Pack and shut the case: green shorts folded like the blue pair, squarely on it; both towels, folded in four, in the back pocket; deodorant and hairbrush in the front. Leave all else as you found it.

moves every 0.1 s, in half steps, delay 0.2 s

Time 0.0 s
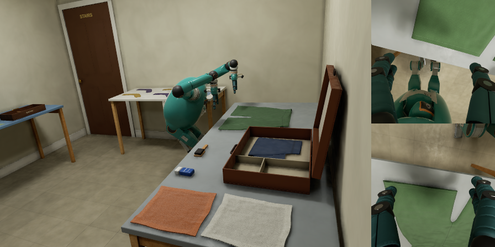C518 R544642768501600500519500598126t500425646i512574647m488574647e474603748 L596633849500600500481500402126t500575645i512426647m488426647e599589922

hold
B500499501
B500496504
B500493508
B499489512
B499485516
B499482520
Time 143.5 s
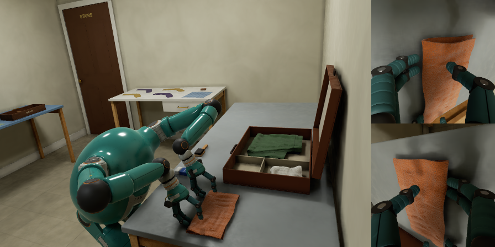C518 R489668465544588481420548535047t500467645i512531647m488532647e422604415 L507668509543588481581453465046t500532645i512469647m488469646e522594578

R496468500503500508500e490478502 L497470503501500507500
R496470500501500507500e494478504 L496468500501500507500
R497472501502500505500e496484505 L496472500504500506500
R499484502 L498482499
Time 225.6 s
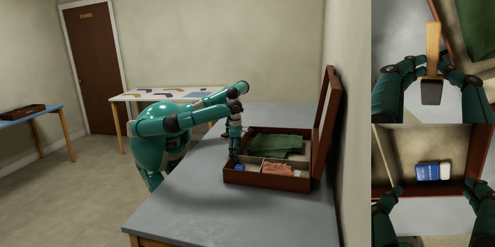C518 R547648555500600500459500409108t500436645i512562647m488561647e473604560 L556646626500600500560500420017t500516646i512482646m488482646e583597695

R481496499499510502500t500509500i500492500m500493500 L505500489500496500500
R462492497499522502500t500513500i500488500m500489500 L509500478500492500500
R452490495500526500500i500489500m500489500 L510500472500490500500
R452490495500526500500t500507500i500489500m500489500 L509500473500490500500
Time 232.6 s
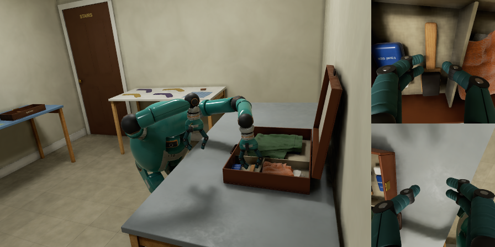C518 R498635558500600500402500520046t500468646i512531647m488531646e428592539 L564664553508600496591491459031t500525646i512477647m488476647e565607630

L517438505496498490500
L520432504495498487500
L520432504495498487500i500499500
L520432504495500487500
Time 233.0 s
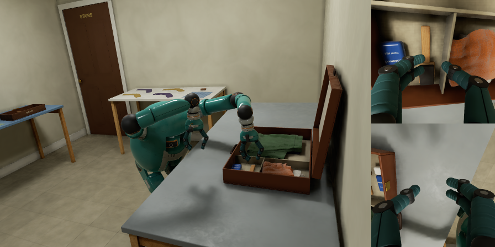C518 R498635558500600500402500520046t500468646i512531647m488531646e428592539 L567652554513599494591486460029t500524646i512478647m488477647e565601631

L520436504495500487500
L512460503
hold
L501500498500500500500
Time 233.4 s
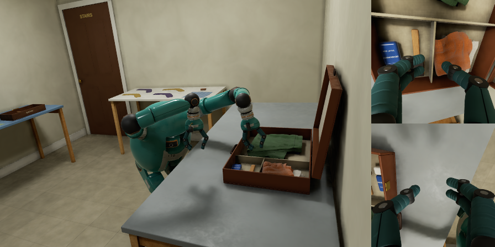C518 R498635558500600500402500520046t500468646i512531647m488531646e428592539 L571638555522597490589476461030t500524646i512477647m488477647e564594634

hold
L503496503499500497500t500504500i500497500m500497500
L519478521496500490500t500508500i500492500m500493500
L538456540491500481500m500493500
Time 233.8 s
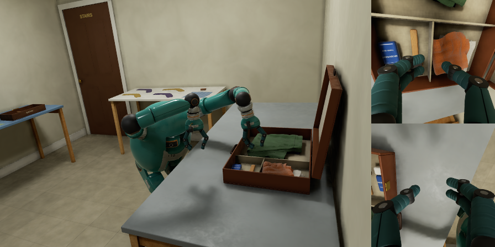C518 R498635558500600500402500520046t500468646i512531647m488531646e428592539 L571638555523597490589475461030t500524646i512477647m488477647e563593634

R499500502 L544444549488500477500
L544444549490500476500
L544444549491500475500e517468562
Re498492504 L545444547490500476500e515470563
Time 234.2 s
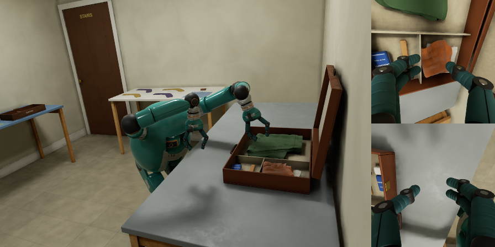C518 R498635558500600500402500520046t500468646i512531647m488531646e428592539 L580628563536592484584460464044t500531646i512470647m488470647e568588644

L546442550490500476500
L546444550490500476500
L547446548490500476500
L545446547490500476500
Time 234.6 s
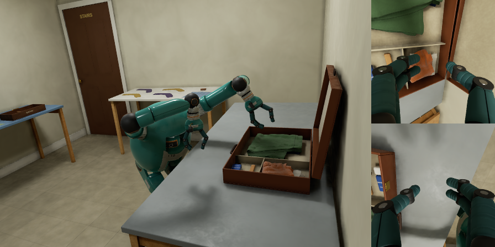C518 R498635558500600500402500520046t500468646i512531647m488531646e427591540 L590615574552582477575443467045t500532646i512469647m488470647e572583657

L544444549489500474500
L547444548489500476500e516508555
L559446545488504477500e519518558
L572450539487510479500e522528561
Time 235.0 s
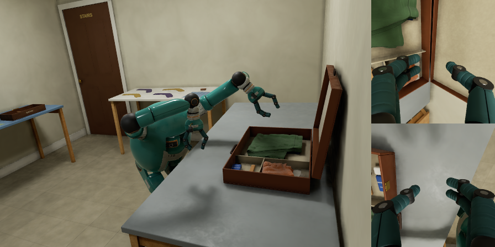C518 R498635558500600501402500520046t500468646i512531647m488531646e427591540 L599605583565571472565430472045t500532646i512469647m488470647e575581670

L578452537486512481500e519532562
L577452539486512481500
L577452539486512481500
L577450539486514481500
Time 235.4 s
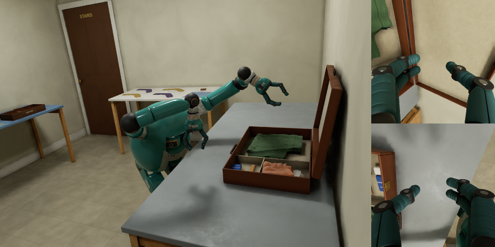C518 R498635558500600500402500520046t500468646i512531647m488531646e427591540 L616592593573555460550417477045t500532646i512469647m488470647e579586683

L580450538486512481500
L578452537484512480500
L577452539484512480500
L579452540486512481500
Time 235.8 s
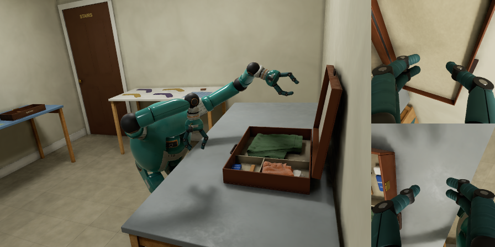C518 R498635558500600500402500520046t500468646i512531647m488531646e427591540 L633580601576540448536408482045t500532646i512469647m488470647e581591696

L580450538484512480500
L580452538484512480500
L577450539487514479500e499504513
L571454537486512481500e497496507
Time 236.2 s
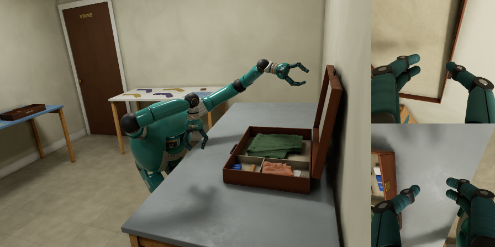C518 R498635558500600500402500520046t500468646i512531647m488531646e427591540 L650570609575523438521403489045t500532646i512469647m488470647e581595703

L545470523490506487500e499498502
hold
L501500498
hold
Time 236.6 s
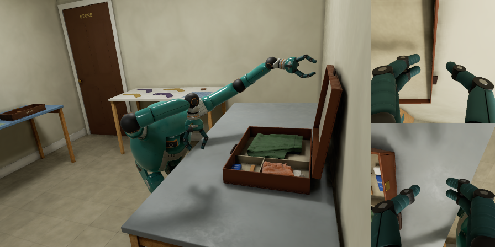C518 R498635558500600500402500520046t500468646i512531647m488531646e427591540 L662561616572510431510401496045t500532646i512469647m488470647e580595705

L503502497t500495500i500505500m500505500
L522502490t500494500i500506500
L540502482t500494500i500506500m500506500
L551504478t500494500i500506500m500506500
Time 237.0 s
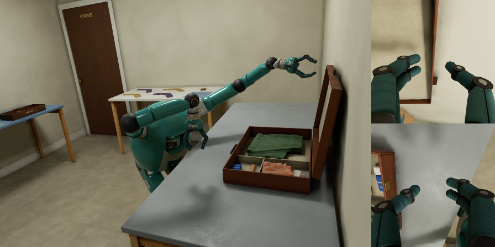C518 R498635558500600500402500520046t500468646i512531647m488531646e427591540 L663562615572510431509401496041t500529646i512472647m488472647e580595705

L551504478t500498499i500502499m500501499
L542502483t500494498i500505498m500505498
L529502488t500498500i500502500m500502500
L524502490t500494499i500505499m500504499
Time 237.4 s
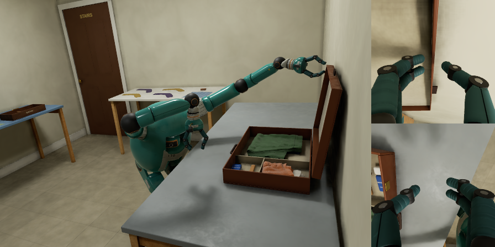C518 R498635558500600500402500520046t500468646i512531647m488531646e427591540 L673562610572510431510401496029t500523645i512477647m488477646e582594694

L524502490t500490497i500508498m500508498
L516502494t500502501i500500501m500500501
L505502498t500505502
Li500496501
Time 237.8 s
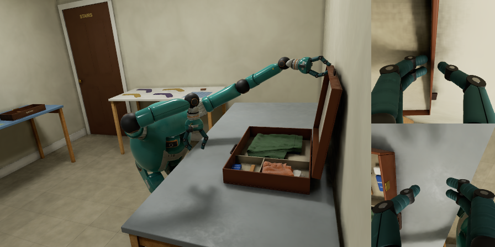C518 R498635558500600500402500520046t500468646i512531647m488531646e427591540 L678563608572510431510401496015t500515643i512484645m488483645e582593686

Li500498500
Lt500496500i500505500m500504500
Lt500495500i500505500m500505500
Lt500495500i500505500m500505500
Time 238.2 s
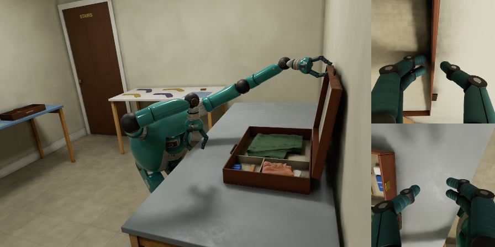C518 R498635558500600500402500520046t500468646i512531647m488531646e427591540 L679563608572510431510401496024t500521646i512480647m488480647e583593685

Lt500495500i500505500m500505500
Lt500495500i500505500m500505500
Lt500495500i500505500m500506500
Lt500495500i500505500m500506500
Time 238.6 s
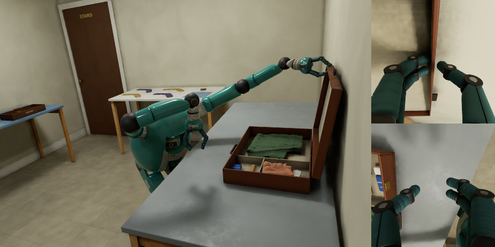C518 R498635558500600500402500520046t500468646i512531647m488531646e427591540 L679563608572510431510401496011t500515646i512487647m488486647e583593685

Lt500495500i500501500m500506500
Lt500497500m500501500
Lt500491495i500508496m500508496
Lt500483490i500516493m500516492
Lt500476486i500521490m500521489
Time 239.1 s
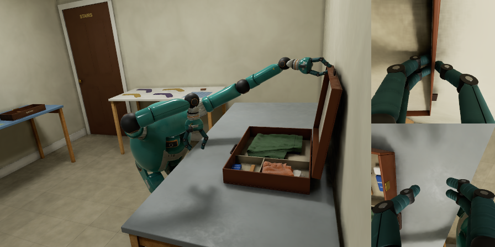C518 R498635558500600500402500520046t500468646i512531647m488531646e427591540 L679563608572510431510401496004t500510646i512489647m488490648e583593685

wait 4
L497498501
hold
hold
L491496505
L486496507499500497500
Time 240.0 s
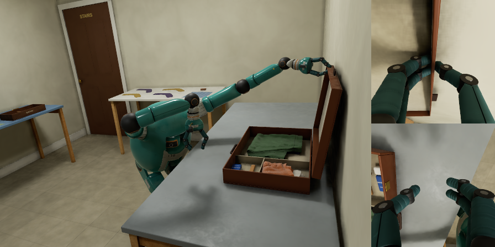C518 R498635558500600500402500520046t500468646i512531647m488531646e427591540 L679563608572510431510401496000t500508645i512491646m488491647e582593685

L479496509
L474496511499500497500
L466496514497502497500
L463496517498502495500
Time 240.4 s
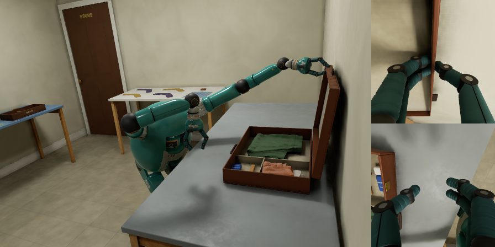C518 R498635558500600500402500520046t500468646i512531647m488531646e427591540 L677563609572509432509400496000t500508645i512491646m488491647e583594689

L458496517498500495500
L455498518498500495500
L453500519498502495500
L451500518498502495500
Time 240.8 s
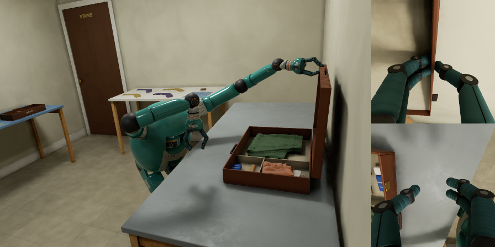C518 R498635558500600501402500520046t500468646i512531647m488531646e427591540 L670562612573506432505400498000t500508645i512491646m488491647e582595699

L452502517498500495500
L454504517496502494500
L454506516498502495500
L454506516498502495500
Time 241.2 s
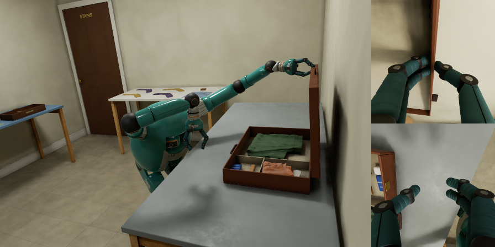C518 R498635558500600500402500520046t500468646i512531647m488531646e427591540 L661562617573501432501400500000t500508645i512491646m488491647e580598709

L457508514498502495500
L460508512498502495500
L476506505
hold
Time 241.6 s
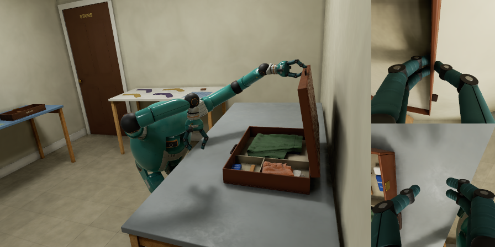C518 R498635558500600500402500520046t500468646i512531647m488531646e427591540 L652563621573496431496400502000t500508645i512492646m488491647e577600718

L495502496
hold
R504494502498500499500t500505499i500495499m500496500 L494502498
R522470509496504490500t500506499m500495500 L487502499500500500500
R543444520493506480500t500506500i500495500 L479504504
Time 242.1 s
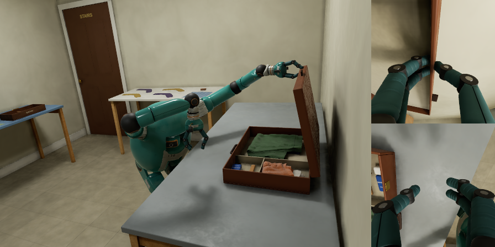C518 R498635558500600500402500520046t500468646i512531647m488531646e427591540 L649563622572495431495400502000t500508645i512492646m488491647e576601720

R552430526493506475500t500501500i500500501m500500501 L468506508501502498500
R554428527491508475500t500505499i500497500m500496500 L463510510499502497500t500478487i500518491m500522489
R555428525492508473500t500501500m500497500 L459512511499500497500
R555430525492506473500t500506499i500495499m500495499 L456514512499500497500e485514531
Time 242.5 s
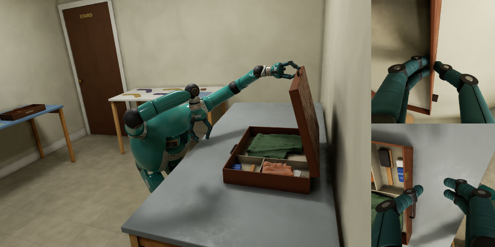C518 R508623562514599495404515524036t500474645i512527647m488527647e431587542 L645564624572494431494400503000t500508645i512491646m488490647e575602723

R554430527493506475500t500499501i500499500m500499500 L453516513498502495500e486518529
R554430527491508475500 L453518513e486520529
R554430527492508473500 L456518512499502497500
R555430525492506473500t500499500 L456520512499502497500
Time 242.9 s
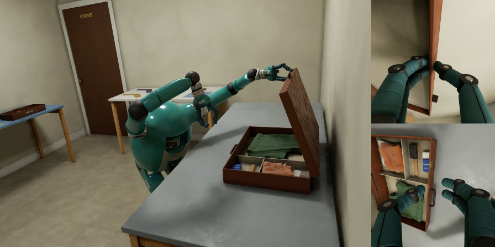C518 R520607568532594488410534528029t500477645i512523646m488523646e436580548 L636567627573490432490401504000t500507644i512491646m488490647e572605729

R555430525493506475500 L456520512499502497500t500479488m500523487
R555430525491508475500 L457522510499502497500
R555430525492508473500e536484533 L457524510499502497500
R558434527492506473500e540490534 L457524510499502497500
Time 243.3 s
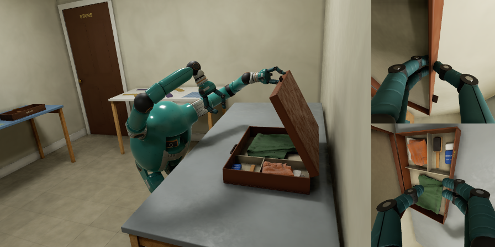C518 R533591574548585480420552530031t500475646i512523646m488523647e442573555 L628570631572487432487401506000t500507644i512491646m488489648e568609735

R572446530494502478500e557500539 L459526509500502496500
R584458538497498481500e567502548 L459526509500502496500t500480489m500525486
R591468541498496484500 L462526508499502497500
R594468540498496484500 L465524505498502499500
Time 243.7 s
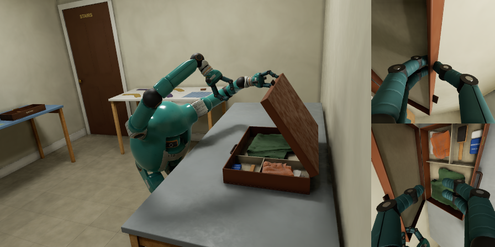C518 R547578580561575475431566529031t500475646i512523646m488523647e452571563 L620575635572484432484402507000t500507644i512491647m488489648e564613741

R592468539498496484500 L468522504498502499500
R592468539498496484500 L471522503
R583470535497496486500 L477516499501502498500t500481490m500526486
R573472533497496486500 L484512497
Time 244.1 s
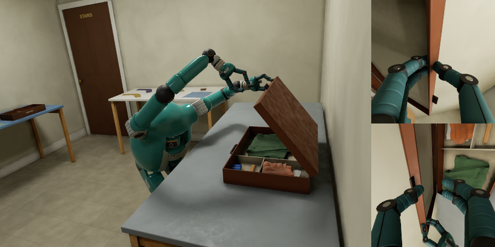C518 R568571589570567476438574527031t500475646i512523646m488523647e466570578 L614580638572481433481402508000t500507644i512491647m488488648e560616745

R557478524498498488500 L487508495
R530488511499500493500
hold
L495502491t500482491m500527485
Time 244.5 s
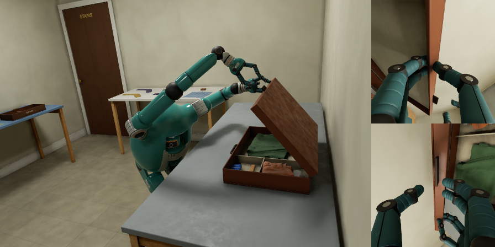C518 R582566596575561476444579524031t500475646i512523646m488523647e476572597 L611582639571480433480402508000t500507644i512491647m488488648e558618747

R500500496
hold
hold
hold
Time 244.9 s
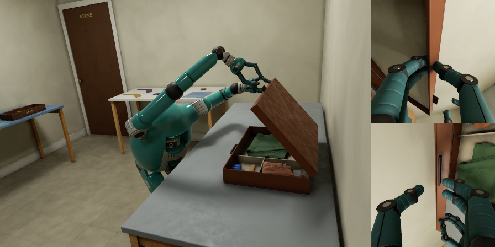C518 R583565595576560476444580524031t500475646i512523646m488523647e477572599 L611582639571480433480402508000t500507644i512491647m488488648e558618747

hold
R497500497
hold
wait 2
R508514490t500505500i500496500m500495500
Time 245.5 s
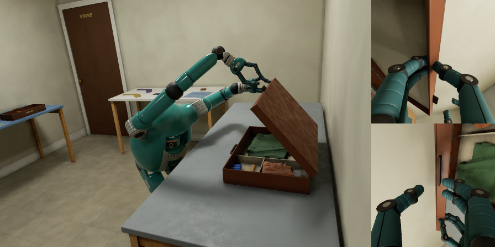C518 R583565595576560476444580524031t500475646i512523646m488523647e477572598 L611582639571480433480402508000t500507644i512491647m488488648e558618747

R516530483 Lt500483491i500519490m500528484
R519536480t500505500i500495500m500495500
R519532482i500499500m500499500
R516526487t500507498i500495499m500495499
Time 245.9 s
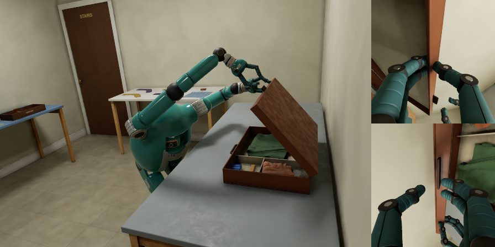C518 R584569594576560476444580524025t500478646i512521646m488520647e478573597 L611582639571480433480402508000t500507644i512491647m488488648e558618747

R513518490t500503499i500499499m500498499
R512514492t500508497i500494498m500493498
R509514495t500497501i500500501m500501501
R505510498m500502501
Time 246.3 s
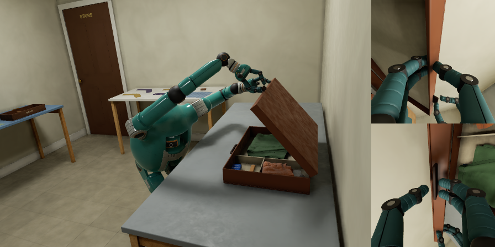C518 R588574591576560476444580524016t500484644i512517646m488516646e480576595 L611582639571480433480402508000t500507644i512491647m488488648e558618747

hold
R499500497 Lt500484492m500528483
hold
Rt500504500i500497500m500496500
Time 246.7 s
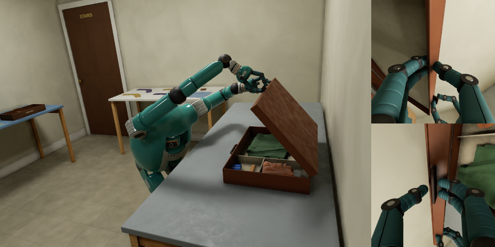C518 R589576590576560476444580524018t500482645i512517646m488517647e480578596 L611582639571480433480402508000t500507644i512491647m488489648e558618747

R501502498t500505500i500496500m500495500
Rt500505500i500495500m500495500
R501502498t500505500i500496500m500495500
Rt500505500i500496500m500495500
Rt500505500i500501500m500495500
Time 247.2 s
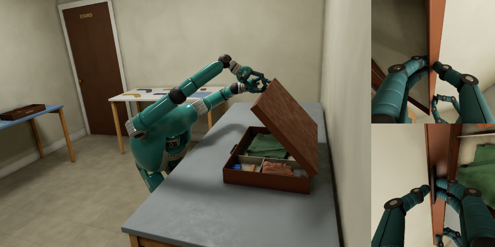C518 R590576590576560476444580524009t500487645i512512646m488512647e481578596 L611582639571480433480402508000t500507644i512491647m488489648e558618747

Rt500501500i500500501m500499500
Rt500508496i500494498m500493497 Lt500488495i500515493m500523488
Rt500516491i500487494m500486493 Lt500496499i500505498m500508497
Rt500522487i500482491m500481490 Lt500501500i500499500m500499500
Rt500521488i500483492m500482491 Lt500502500i500498500m500498500
Lt500503500i500497500m500497500
